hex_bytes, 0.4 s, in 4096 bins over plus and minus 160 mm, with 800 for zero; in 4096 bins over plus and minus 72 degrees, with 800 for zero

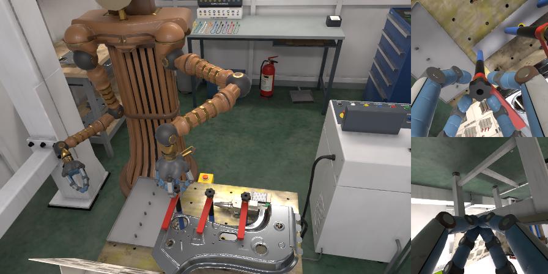R -767 1239 1143, 51 58 -64, 74 -67 -2, 6, tips 0 -14 178, 11 -2 179, 1 11 179, -10 -1 179. L -176 924 840, -1 100 0, 100 1 -9, 44, tips 0 32 178, 32 0 179, 0 -32 179, -32 0 179. Base. Camera 1233, -3 62 79, 100 5 0

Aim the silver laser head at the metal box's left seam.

800800800800800800FFF800800800800800800800800800800800800800800800800800800E308007D68007977FE8028008628008168007FD800800800
